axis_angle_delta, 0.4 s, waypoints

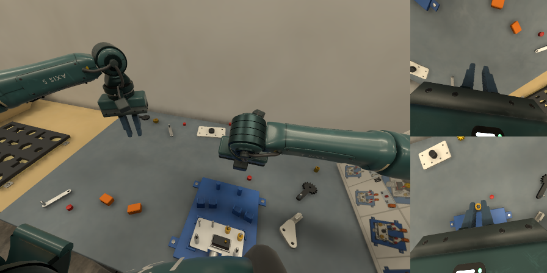R 460 22 116, 50 1 -86, 2 -100 0, 13. L 430 348 170, -1 0 -100, -48 88 0, 18. Base. Head 17 40. Camera 110 25 488, 73 22 -64, 29 -96 0

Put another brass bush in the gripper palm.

right position: -14.9 6.0 -0.8; rotation: -0.18 0.70 -0.69 0.7; gripper: 0.0
left position: 0.0 0.0 0.0
base: 0.0 0.0 0.0
head: -0.2 0.0
